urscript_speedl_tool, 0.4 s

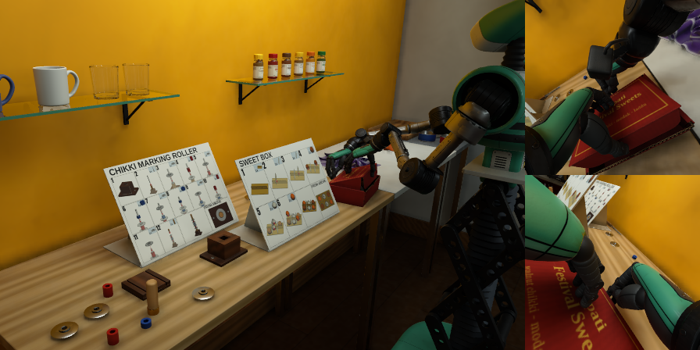R 322 600 1770, -13 93 -34, -97 -20 -17, 0, tips 12 62 116, 21 48 125, 4 40 121, -13 47 122, -27 49 109. L 416 555 1718, 1 100 9, 88 3 -48, 79, tips 15 4 124, 21 -90 125, 4 -90 125, -12 -91 122, -28 -92 108. Base. Camera 660, 1 32 95, 100 -3 0

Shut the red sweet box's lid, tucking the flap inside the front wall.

speedl(in_tool([0.000, 0.000, 0.000, 0.00, 0.00, 0.00]), a=5) # right
rq_move(255) # right
set_thumb([0.000, 0.000, 0.000]) # right
set_index([0.000, 0.000, 0.000]) # right
set_middle([0.000, 0.000, 0.000]) # right
set_ring([0.000, 0.000, 0.000]) # right
set_little([0.000, 0.000, 0.000]) # right
speedl(in_tool([0.000, 0.000, 0.000, 0.00, 0.00, 0.00]), a=5) # left
rq_move(100) # left
set_thumb([0.000, -0.014, -0.002]) # left
set_index([0.000, 0.000, 0.000]) # left
set_middle([0.000, 0.000, 0.000]) # left
set_ring([0.000, 0.000, 0.000]) # left
set_little([0.000, 0.000, 0.000]) # left
set_base([0.000, 0.000, 0.000])
